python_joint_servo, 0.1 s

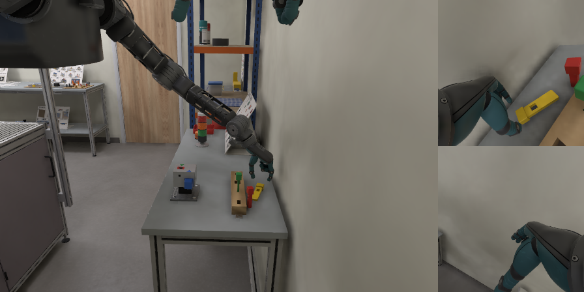R joints 27 120 -17 125 102 -51 29, 438 -411 588, 0 0 -100, 100 0 0, 96, tips 15 -12 123, 21 106 124, 4 106 125, -13 107 122. L joints 32 38 -62 66 38 -27 18, 580 277 54, 1 5 -100, -95 32 0, 31, tips 15 -15 125, 15 -78 125, 6 -44 74, -10 -40 66. Torso joints 626. Base. Camera 432 -763 557, -2 94 -34, 100 3 1
right.servo_j([0.463, 2.089, -0.294, 2.179, 1.777, -0.897, 0.505])
right.gripper.move(0.096)
right.move_thumb(0.015, -0.012, 0.123)
right.move_index(0.021, 0.106, 0.124)
right.move_middle(0.004, 0.106, 0.125)
right.move_ring(-0.013, 0.107, 0.122)
left.servo_j([0.563, 0.660, -1.077, 1.156, 0.666, -0.478, 0.313])
left.gripper.move(0.031)
left.move_thumb(0.015, -0.015, 0.125)
left.move_index(0.015, -0.078, 0.125)
left.move_middle(0.006, -0.044, 0.074)
left.move_ring(-0.010, -0.040, 0.066)
torso.move(0.626)
base.move(0.000, 0.000, 0.000)

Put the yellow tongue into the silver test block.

left.servo_j([0.562, 0.655, -1.079, 1.145, 0.667, -0.470, 0.308])
